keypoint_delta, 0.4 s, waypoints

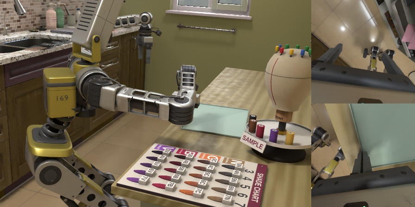R 146 551 1480, 0 100 -1, 96 0 -28, 3. L -40 388 1954, 0 100 0, 35 0 -94, 110. Base. Camera 568, 2 31 95, 100 -5 0

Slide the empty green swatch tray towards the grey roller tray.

R554500568507500499499500504 L500500500 B500500500
